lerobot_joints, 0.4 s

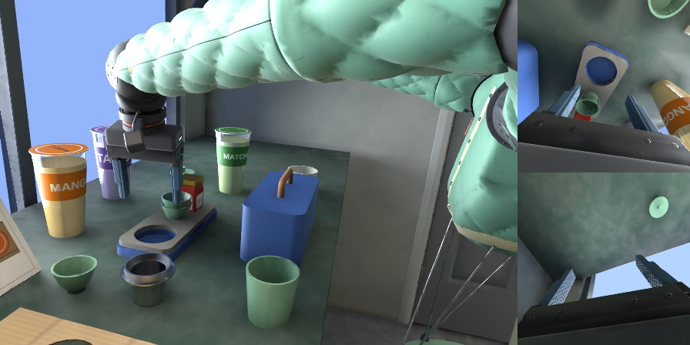R joints 100 21 -83 69 94 -102 49, 939 -60 255, 0 0 -100, 0 100 0, 110. L joints -37 107 32 108 108 -71 -47, 681 532 98, 8 -19 -98, 95 31 1, 82. Torso joints 478. Camera 285 1015 327, 36 -89 -29, -92 -40 6
{"right_j1.pos": 99.6, "right_j2.pos": 21.3, "right_j3.pos": -83.1, "right_j4.pos": 68.9, "right_j5.pos": 94.4, "right_j6.pos": -102.5, "right_j7.pos": 48.6, "right_grip.pos": 100, "left_j1.pos": -36.8, "left_j2.pos": 106.5, "left_j3.pos": 31.9, "left_j4.pos": 108.2, "left_j5.pos": 108.4, "left_j6.pos": -71.4, "left_j7.pos": -47.1, "left_grip.pos": 74, "t1.pos": 478.1}

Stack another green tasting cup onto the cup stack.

{"right_j1.pos": 99.5, "right_j2.pos": 21.4, "right_j3.pos": -83.1, "right_j4.pos": 69.0, "right_j5.pos": 94.4, "right_j6.pos": -102.5, "right_j7.pos": 48.6, "right_grip.pos": 100, "left_j1.pos": -36.0, "left_j2.pos": 105.0, "left_j3.pos": 29.6, "left_j4.pos": 101.0, "left_j5.pos": 103.0, "left_j6.pos": -77.8, "left_j7.pos": -60.7, "left_grip.pos": 74, "t1.pos": 478.5}
